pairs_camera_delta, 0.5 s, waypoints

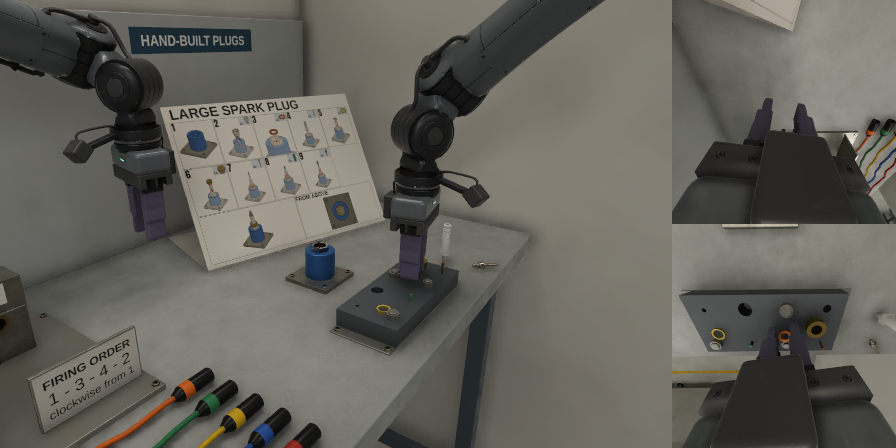R 117 66 755, -1 93 36, 41 -32 85, 18. L -284 4 748, -1 93 36, 69 27 -68, 33. Base. Camera 387, 1 -93 -36

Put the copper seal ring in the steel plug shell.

R: position x=-47 y=-44 z=+7 grip=-4 | L: position x=+0 y=+0 z=+0 | base forward=+0 left=+0 turn_left=+0.0
